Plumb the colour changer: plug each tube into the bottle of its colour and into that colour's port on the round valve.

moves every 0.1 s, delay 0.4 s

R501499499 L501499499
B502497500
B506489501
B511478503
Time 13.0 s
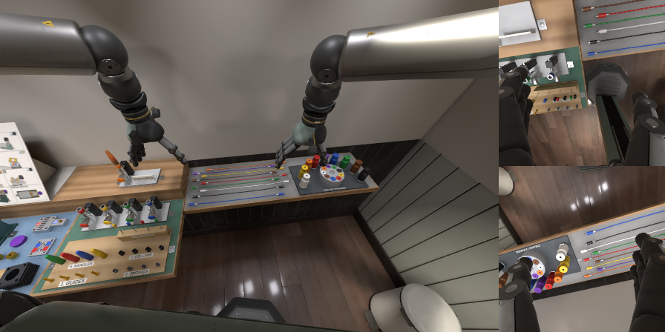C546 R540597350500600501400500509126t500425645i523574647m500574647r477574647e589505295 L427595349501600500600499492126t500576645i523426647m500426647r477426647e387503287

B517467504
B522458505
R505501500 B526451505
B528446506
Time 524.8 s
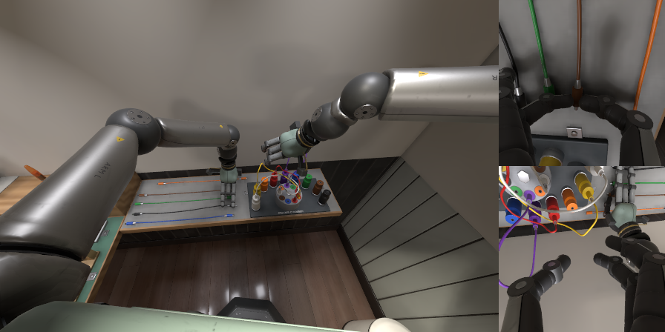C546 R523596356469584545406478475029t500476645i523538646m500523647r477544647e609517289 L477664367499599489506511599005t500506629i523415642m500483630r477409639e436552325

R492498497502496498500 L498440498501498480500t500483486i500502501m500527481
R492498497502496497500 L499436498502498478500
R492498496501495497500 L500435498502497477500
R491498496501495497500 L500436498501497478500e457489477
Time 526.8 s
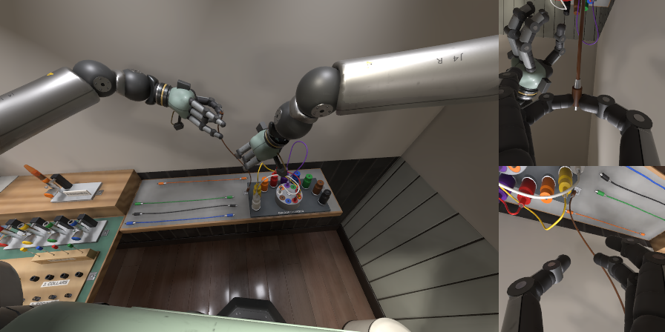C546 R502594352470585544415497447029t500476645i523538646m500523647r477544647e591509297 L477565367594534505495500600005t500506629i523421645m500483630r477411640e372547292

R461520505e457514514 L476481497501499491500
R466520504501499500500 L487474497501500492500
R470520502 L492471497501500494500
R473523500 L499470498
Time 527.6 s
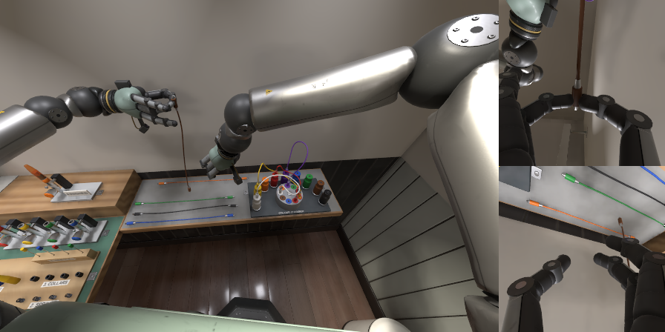C546 R471608355470585544417500444029t500476645i523538646m500523647r477544647e560517308 L447553365600501509491500600005t500506629i523421645m500483630r477411640e361555273

R491513499 L508483499
R497505499 L505491498
hold
hold
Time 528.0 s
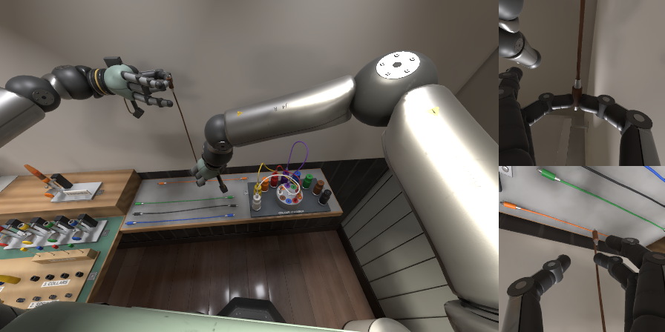C546 R461619356470585544417500444029t500476645i523538646m500523647r477544647e548526311 L449541365600500509491500600005t500506629i523421645m500483630r477411640e362553275

L501499498
hold
hold
R502499498 L502499498
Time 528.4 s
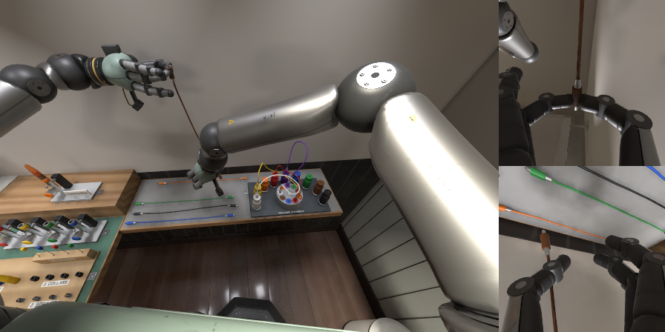C546 R457624356470585544417500444029t500476645i523538646m500523647r477544647e545528311 L451535365600500509491500600005t500506629i523421645m500483630r477411640e362551276

L503498497
R502499498
hold
L501499499
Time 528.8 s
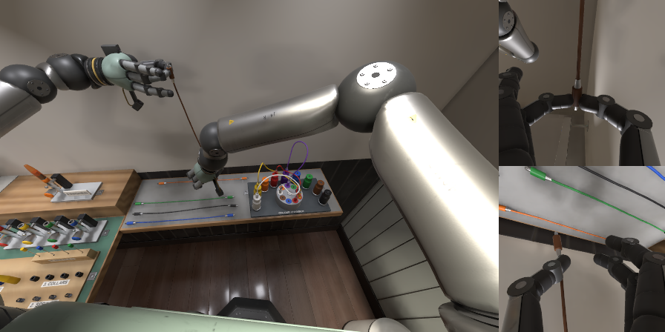C546 R457623356470585544417500444029t500476645i523538646m500523647r477544647e545528311 L451535365600500509491500600005t500506629i523421645m500483630r477411640e362551276

hold
hold
hold
hold
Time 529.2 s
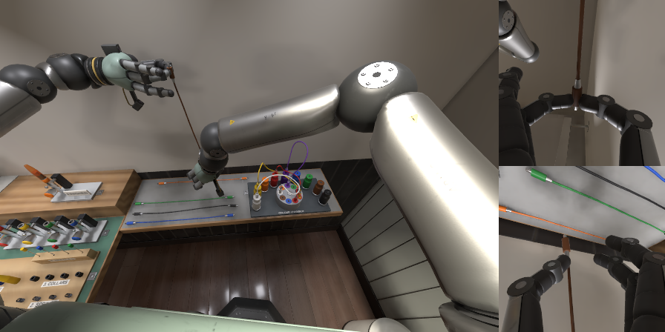C546 R458624356470585544417500444029t500476645i523538646m500523647r477544647e545528311 L451535365600500509491500600005t500506629i523421645m500483630r477411640e362551276

hold
hold
hold
hold
